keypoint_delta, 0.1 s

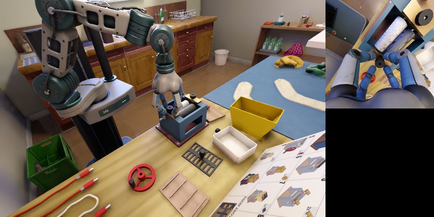R -8 368 492, 1 100 -1, 56 -2 -83, 37, tips 0 -28 157, 27 0 157, 0 28 158, -28 0 157. Base. Camera 524, -6 60 80, 100 10 0

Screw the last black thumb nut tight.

R500500500477501481523500519t500500500i500500500m500501499r500500500 B500500500
